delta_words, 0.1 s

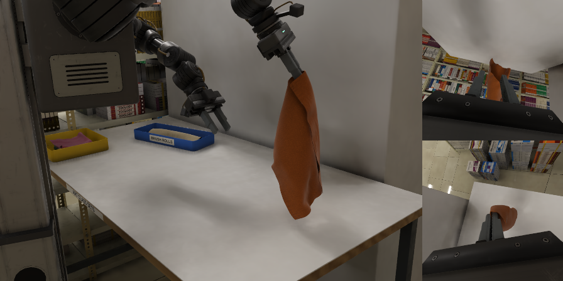R 203 146 995, 53 85 -4, -40 20 -89, 2. L 15 317 1169, 46 64 -62, 80 0 60, 35. Base. Camera 514, -1 29 96, 100 4 0

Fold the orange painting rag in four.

R right 8 up 2 away 1 tipnear 2 ccw 4 tipright 5 close 2 L right 0 B500500500
